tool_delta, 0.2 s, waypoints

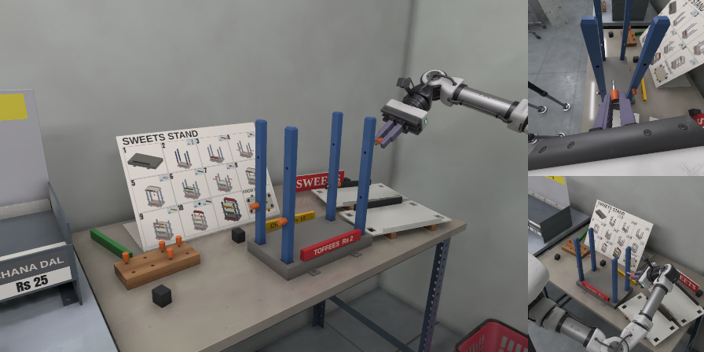R 307 202 934, -69 62 -38, -61 -21 76, 13. Base. Camera 457, 0 31 95, 100 -1 0

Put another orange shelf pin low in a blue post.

R422458542507514521488 B500500500
